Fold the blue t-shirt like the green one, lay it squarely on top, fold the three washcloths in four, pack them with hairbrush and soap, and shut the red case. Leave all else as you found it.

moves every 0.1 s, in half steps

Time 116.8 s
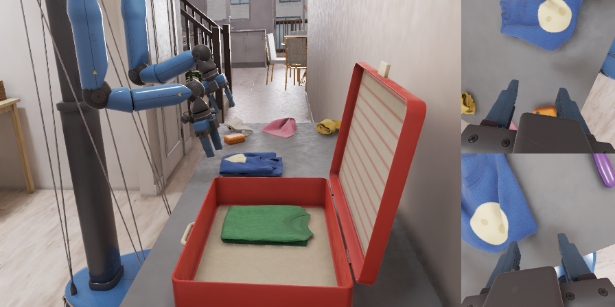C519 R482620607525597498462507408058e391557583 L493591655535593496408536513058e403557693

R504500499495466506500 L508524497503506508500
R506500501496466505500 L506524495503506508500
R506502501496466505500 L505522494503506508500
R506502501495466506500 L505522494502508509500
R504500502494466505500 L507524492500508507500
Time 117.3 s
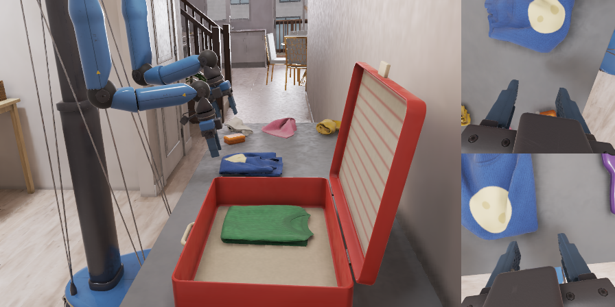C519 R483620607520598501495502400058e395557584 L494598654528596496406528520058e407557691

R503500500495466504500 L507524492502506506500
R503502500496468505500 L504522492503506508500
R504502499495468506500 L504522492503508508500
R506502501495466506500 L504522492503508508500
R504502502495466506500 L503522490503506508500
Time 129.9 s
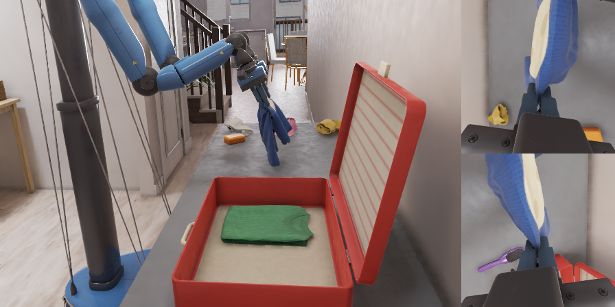C519 R528578604541591494590459489008e430550591 L532578639541591495410542511009e439550675

hold
hold
hold
hold
hold
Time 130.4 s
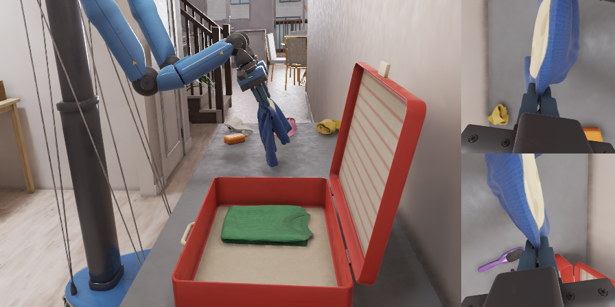C519 R528578604541591494590459489008e430550591 L532578639541591495410542511009e439550675

hold
hold
hold
hold
hold
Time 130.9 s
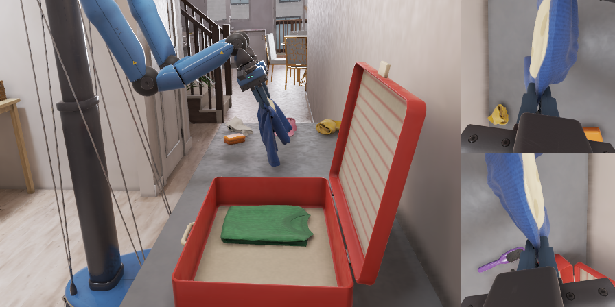C519 R528578604541591494590459489008e430550591 L532578639541591495410542511009e439550675

hold
hold
hold
hold
hold
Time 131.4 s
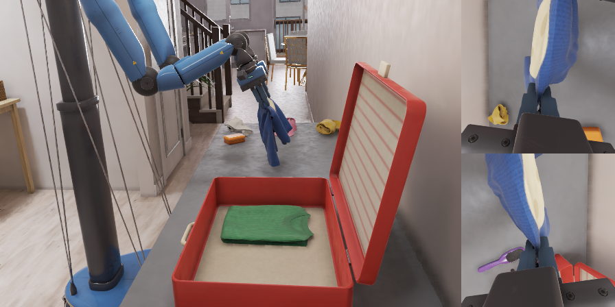C519 R528578604541591494590459489008e430550591 L532578639541591495410542511009e439550675

hold
R499498498 L500496500
R503486498 L503486500
R506472498500500497500 L507472500500500497500
R510456497 L513456501499500496500
R515444497499500496500 L516444501499500496500
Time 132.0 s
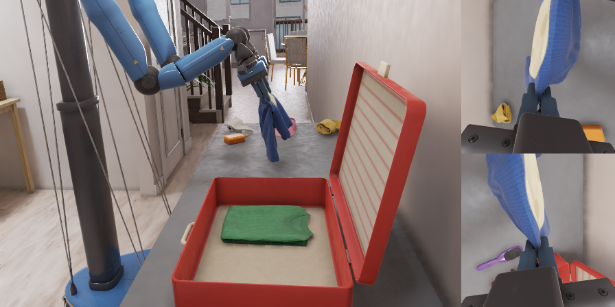C519 R529573603542591495590458489008e432549591 L534572639543590495410543511009e441549674

R518438497 L517438500499500496500
R515438497499500496500 L517438500499500496500
R515436497 L516438501
R515440497499500496500 L516440501499498496500
R513450498 L513450501
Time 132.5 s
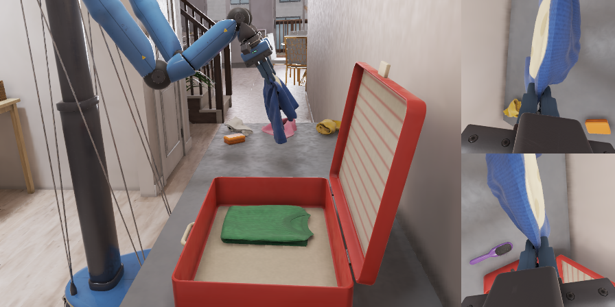C519 R534556603546589495588454490008e440544593 L538556639546589494412546510009e449544671

R509464498500502497500 L508464501500500497500
R504482499 L506480501
R502494499
hold
L500500503
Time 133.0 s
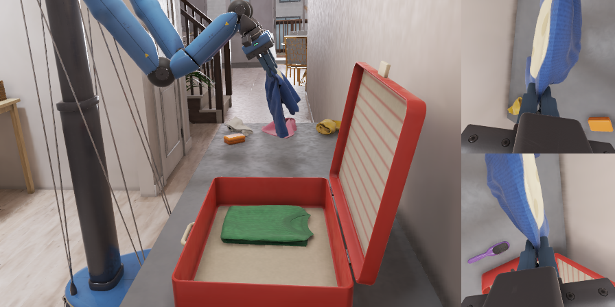C519 R535551603546588495588453489008e442543593 L539551639547588494412547511009e451543670

hold
hold
B500498500
B500493500
B500486500
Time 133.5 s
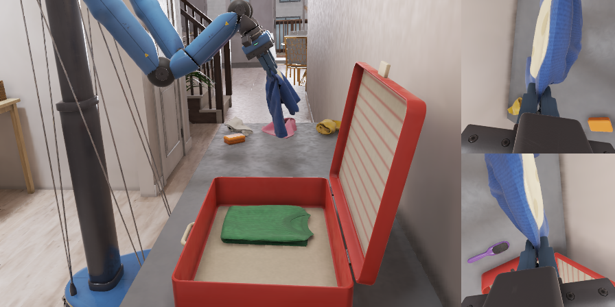C519 R535551602546588495588453489008e442543592 L539551638547588494412547511009e451543669

B500478500
B500471500
R499500488 B500466500
B499460500
B499455500
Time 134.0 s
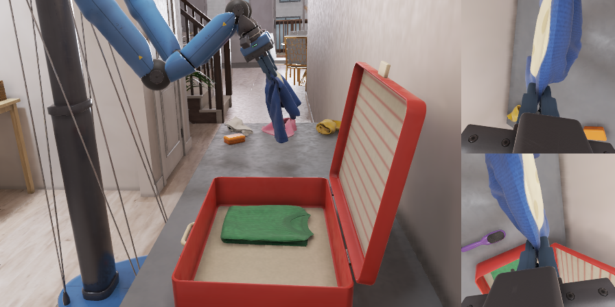C519 R533551585546588495588453489008e440543575 L537551621547588494412547511009e449543653

B500451500
B500448500
B500444500
B500442500
B500440499
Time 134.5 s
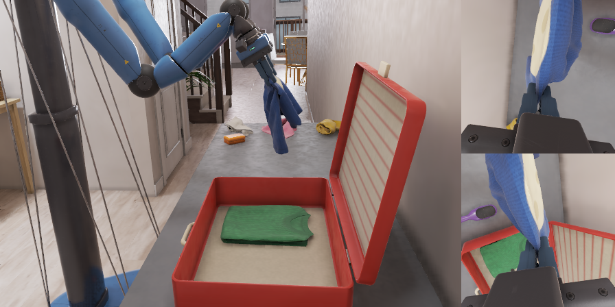C519 R529551555547588495588453489008e437543545 L533551591547588494412547511009e445543623

B499439499
B499440500
B500441500
B500443500
B500445500
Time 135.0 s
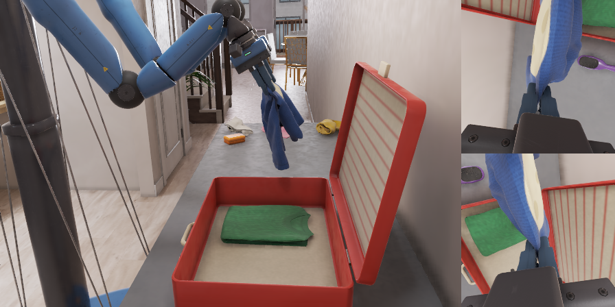C519 R525551521547588495588453489008e432543512 L529551557547588494412547511009e441543589

L502500503 B500449500
B500453500
B499457500
B499462500
B500468500
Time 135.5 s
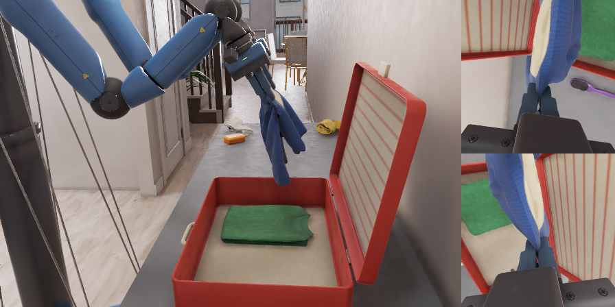C519 R522551495546588495588453489008e429543486 L526551531547588494412547511009e438543564

B500475500
B500482500
B500489500
B500495500
hold
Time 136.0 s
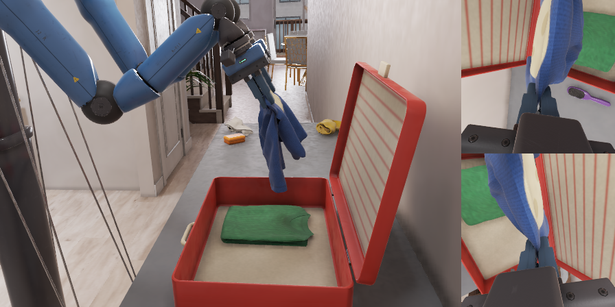C519 R521551486547588495588453489008e428543477 L525551522547588494412547511009e437543555

hold
hold
hold
hold
R500500497 L500500497
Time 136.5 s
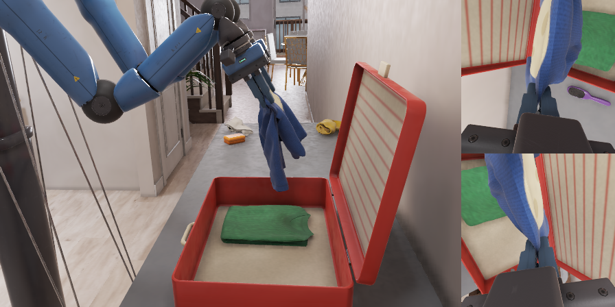C519 R521551487547588495588453489008e428543478 L525551523547588494412547511009e437543555

hold
hold
hold
L500498503
hold
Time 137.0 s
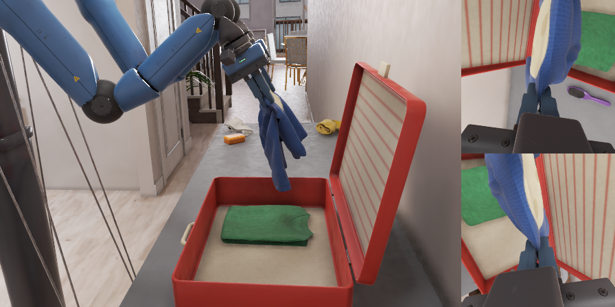C519 R521551487547588495588453489008e428543478 L525551523547588494412547511009e437543555

R499500498
L500500500
hold
hold
hold
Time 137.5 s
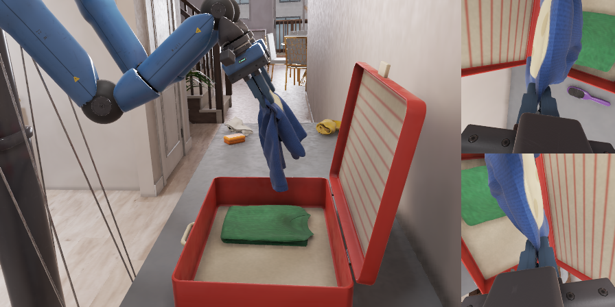C519 R521551487547588495588453489008e428543478 L525551523547588494412547511009e437543555

hold
hold
hold
hold
hold
